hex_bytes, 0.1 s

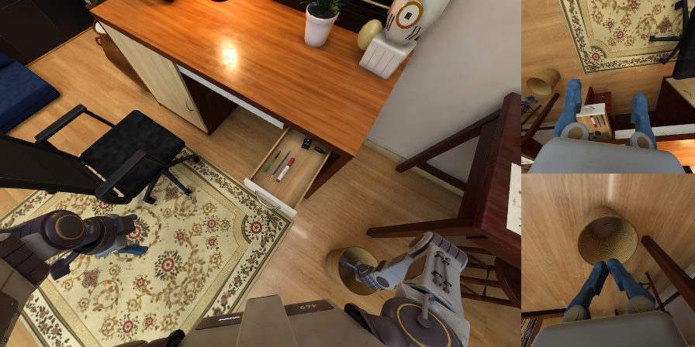R 445 904 -122, 21 98 2, 26 -8 96, 0. L -308 452 16, 4 100 5, -50 -2 86, 72. Base. Camera 975, 0 93 36, 100 0 0

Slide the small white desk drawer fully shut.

8EB8277477F6840839FFF800800800800800800000800800800
